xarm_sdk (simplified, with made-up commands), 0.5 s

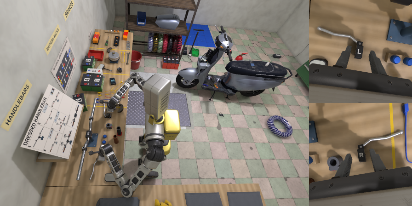R 440 -220 96, 39 2 -92, 10 -99 2, 46. L 445 167 95, 40 0 -92, -4 -100 -2, 46. Base. Camera 176 477 1353, -11 -54 -83, -99 2 12
right.set_servo_cartesian([440.1, -219.9, 95.6, 178.5, -22.7, 6.4])
right.set_gripper_position(355)
left.set_servo_cartesian([445.2, 167.2, 95.4, -178.9, -23.3, -2.8])
left.set_gripper_position(355)
base.move(0.0, 0.0, 0.0)

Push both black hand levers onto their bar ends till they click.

right.set_servo_cartesian([441.6, -217.1, 89.6, 178.5, -22.7, 6.3])
left.set_servo_cartesian([445.3, 168.5, 89.4, -178.5, -22.9, -2.0])
